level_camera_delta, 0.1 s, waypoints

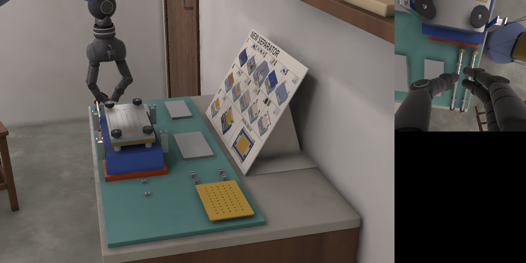R -265 547 1490, 0 100 -1, -95 0 -32, 6, tips 0 -14 174, 15 15 176, -15 14 177. Base. Camera 650, -1 41 91, 100 2 0

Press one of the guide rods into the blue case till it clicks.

R480513519501498500510t500494503i500504502m500505502 B500500500
